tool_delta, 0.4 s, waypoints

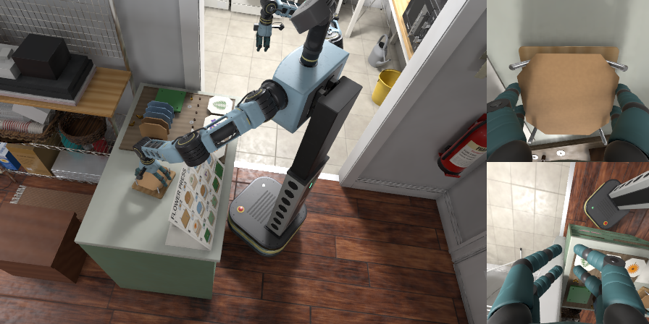R 185 995 1366, 0 100 0, 9 0 -100, 16, tips 19 -16 131, 19 16 131, -19 16 131, -19 -16 131. L -291 1279 757, 2 100 0, -94 2 34, 112, tips 19 73 127, 19 -73 127, -19 -73 127, -19 73 127. Base. Camera 2142, 8 83 56, 100 -9 0

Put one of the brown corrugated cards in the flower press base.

R500499500500500500500i500501500m500501500r500500500 L500500518500500500500t500505497i500495497m500495497r500505497 B500500500
